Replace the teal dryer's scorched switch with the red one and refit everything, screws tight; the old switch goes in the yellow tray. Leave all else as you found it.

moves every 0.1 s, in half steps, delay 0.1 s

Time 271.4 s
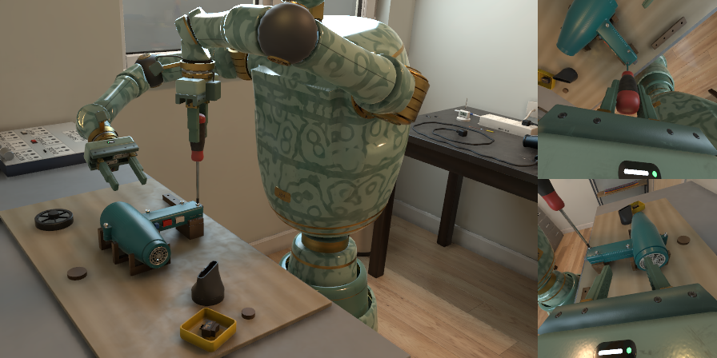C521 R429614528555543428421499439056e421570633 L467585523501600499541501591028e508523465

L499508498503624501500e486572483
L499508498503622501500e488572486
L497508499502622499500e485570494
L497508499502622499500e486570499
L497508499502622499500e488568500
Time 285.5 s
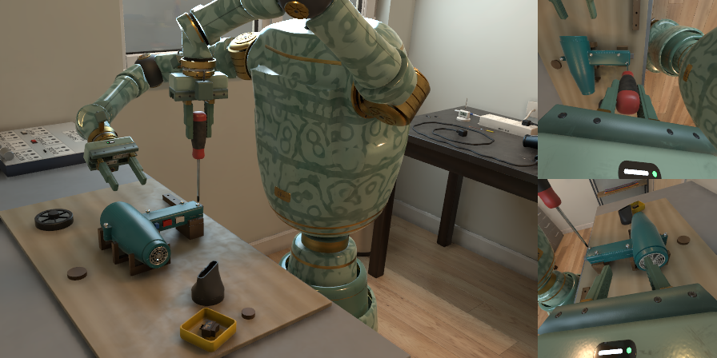C521 R428614528555543428421500439056e421570633 L468584523500600500587500549028e515505473

L501500502501388502500e504488511
L500500500503390501500e499502498
L500498500503390501500e498504497
L501498502500388500500e498502501
L501498502500388500500e500498504
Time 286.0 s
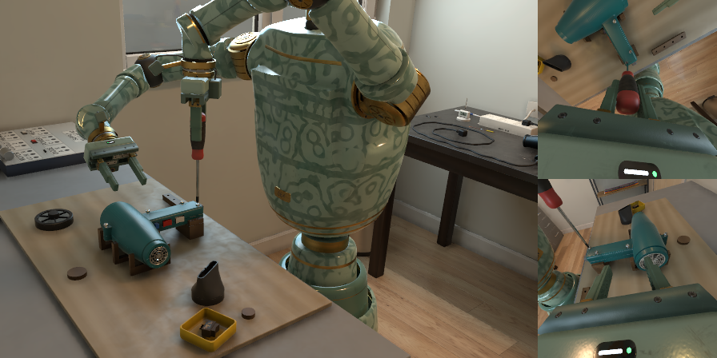C521 R429614528555543428421500439056e421570633 L467584523500600500501500600028e516501476

L501500502501388502500e499502498
L500500500501390502500e499502498
L500498500501388502500e501498502
L500498500501388502500e502492508
L500498500501388502500e508482518
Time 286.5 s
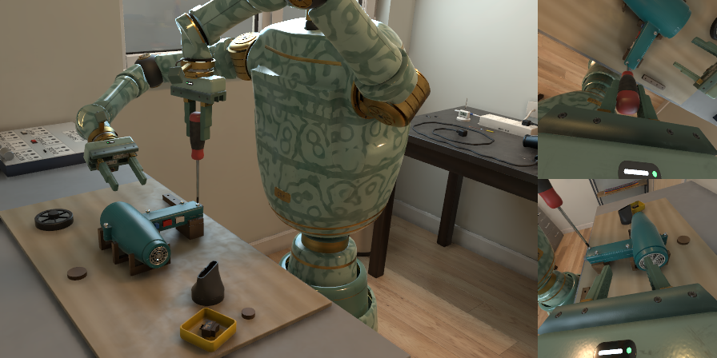C521 R428614528555543428421500439056e421570633 L467584523500600500414500550028e516501477

L500500500501390502500
L500500500501396502500
L500506500501426502500
L503512501500462500500
L503508501500486500500
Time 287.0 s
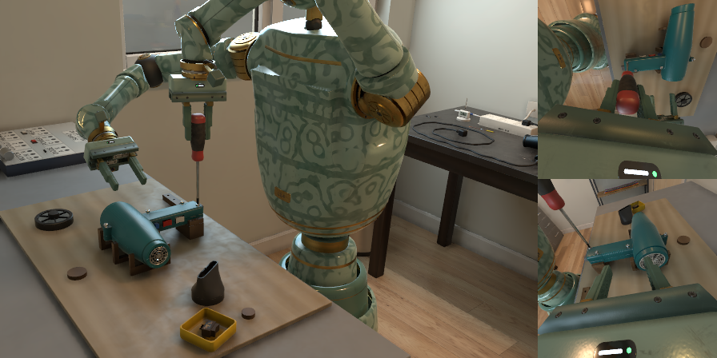C521 R429614529555543428421500439056e421570633 L467586523500600500405500468028e518495485

L502504499
hold
hold
L502506499499552498500
L501506502499602498500
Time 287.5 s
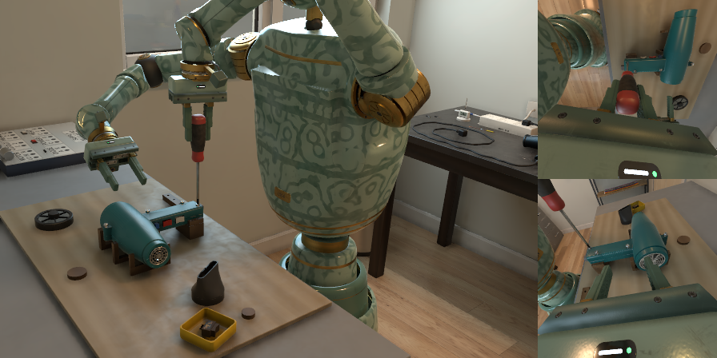C521 R429614528555543428421500439056e421570633 L467586523500600499405500468028e518494486

L500508500499620498500
L500508500501622497500
L502508499502622499500
L500508500502622499500
L499508498502622499500
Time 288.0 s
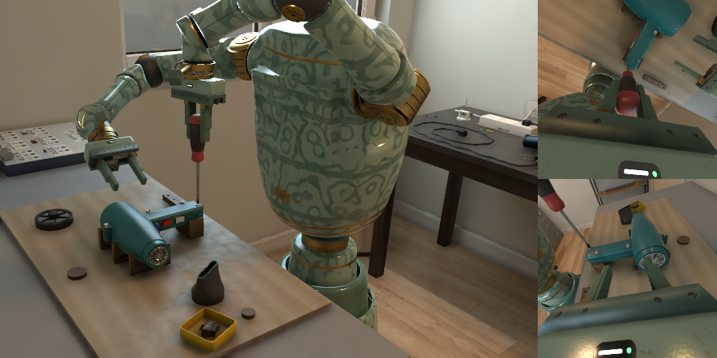C521 R429614528555543428421500439056e421570633 L467586524500600499428501570028e513506474

L500508500502622499500
L500508500502622499500
L500508500502622499500
L500508500502622499500
L500508500502620499500
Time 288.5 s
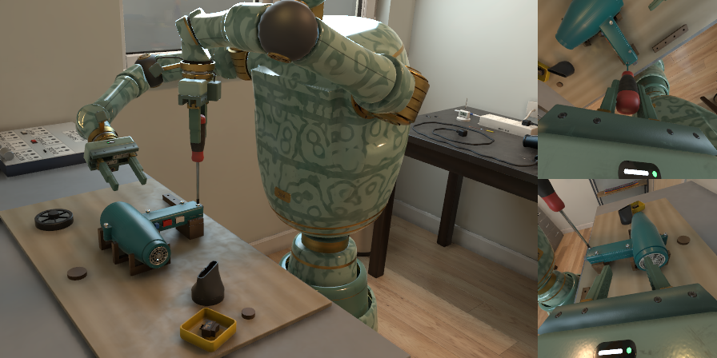C521 R429614528555543428421500439056e421570633 L467585524501600498531502595028e508520466

L499508498503622498500
L499508498503622498500
L500508500503622498500e486572487
L500508500502622499500e486572492
L500508500503624498500e486572496
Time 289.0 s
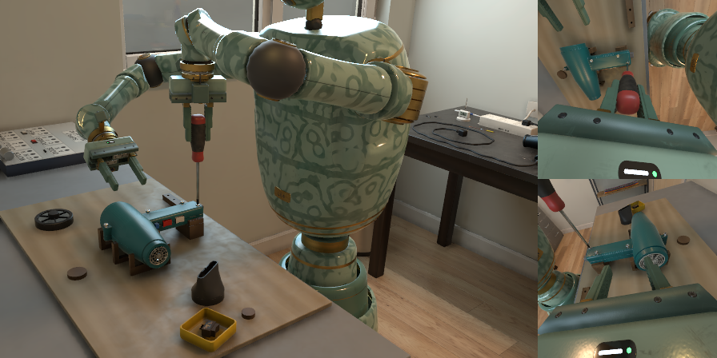C521 R428614528555543428421500439056e421570633 L467585523500600498599500514028e504535462

L500508500503622498500e488570500
L500508500503622498500e489568504
L500508500503622496500e491552505
L500508500501622497500e497530502
L500508500501622497500e501520497
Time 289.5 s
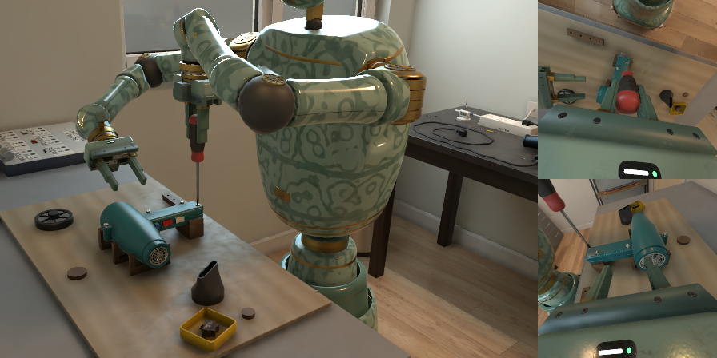C521 R429614528555543428421500439056e421570633 L467585523500600499555499417028e501549463

L500508500501620497500e500514500
L500508500501622497500e500508500
L500508500501622497500e500504500
L500508500501622497500e500506500
L500508500499622498500e498510501
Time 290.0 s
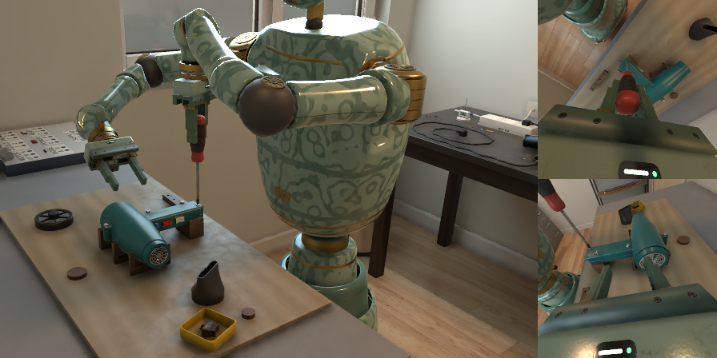C521 R429614528555543428421500439056e421570633 L466585523500600500449499414028e501550463

L500508500499616498500e498512501
L500508500499584498500e500508500
L499506498500546500500e500506500
L499496498500522500500
L499488498
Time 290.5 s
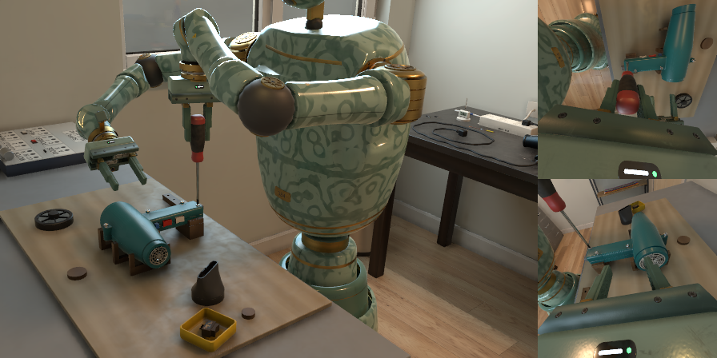C521 R429614528555543428421500439056e421570633 L467585524500600500404500471028e501550463

L500486500
hold
hold
hold
hold
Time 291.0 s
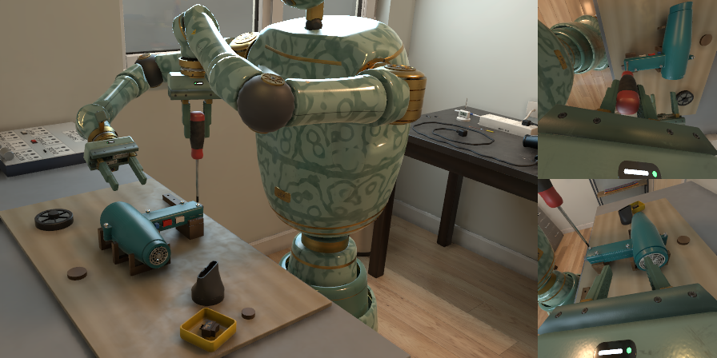C521 R428614528555543428421500439056e421570633 L466584524500600500404500473028e501549464

hold
L500498500500452500500
L499498498501406502500
L501498497501390502500
L503498498501388502500
L502498499501388502500e513450499
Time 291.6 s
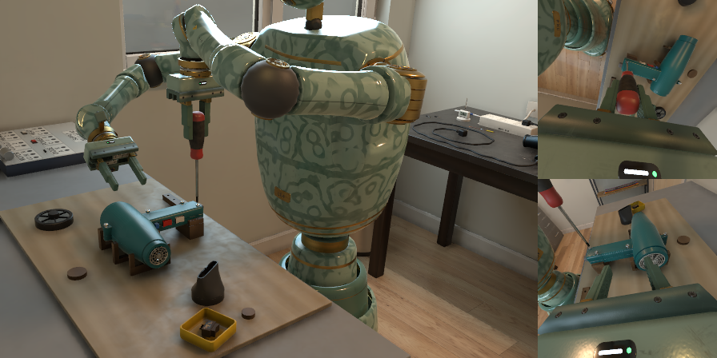C521 R428614528555543428421500439056e421570633 L466584523500600500432500426028e503541462

L502498499501390502500
L502500499501388502500
L502500499501390502500
L503498501500390500500
L503498501500388500500
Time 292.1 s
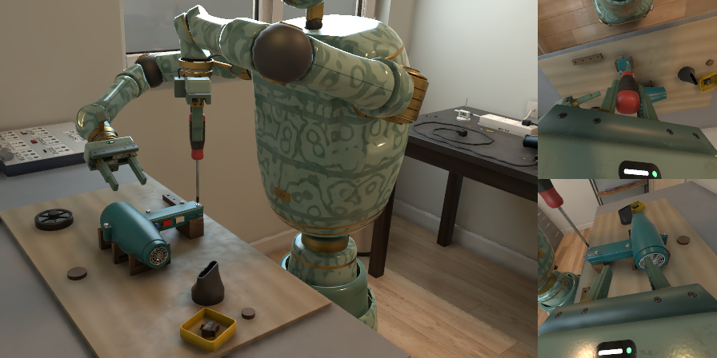C521 R429614528555543428421500439056e421570633 L466584523500600500530500405028e507527463

L503498501501388502500
L503498501501388502500
L503498501501390502500
L503498501501390502500
L503498501501388502500
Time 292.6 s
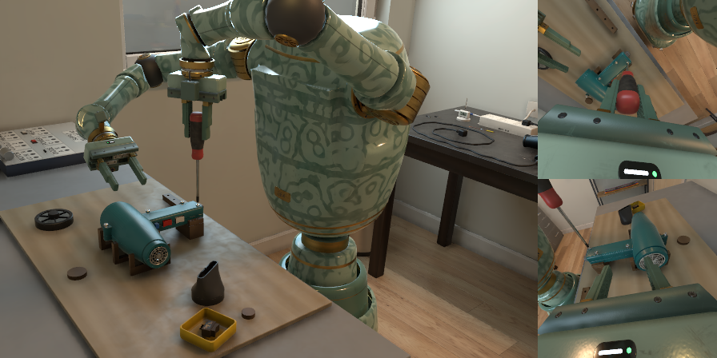C521 R429614528555543428421500439056e421570633 L467584523500600500598500478028e511513468

L504498503502388499500e518448540
L502498503502390499500
L501498502501390502500e510472526
L500498500501388502500e502496503
L500500500501390502500e498504497
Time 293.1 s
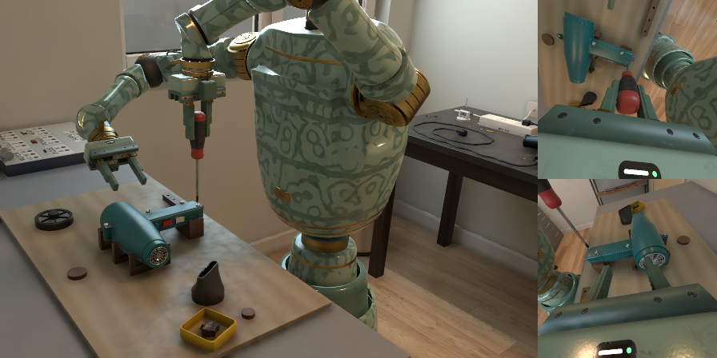C521 R428614529555542428421500439056e421570633 L467584523500600500567500574028e516501477

L500500500501390502500e498502501
L501498502500388500500e499498503
L501498502502388499500e497502499
L501500502503388501500e499502498
L500500500501390502500e501500502
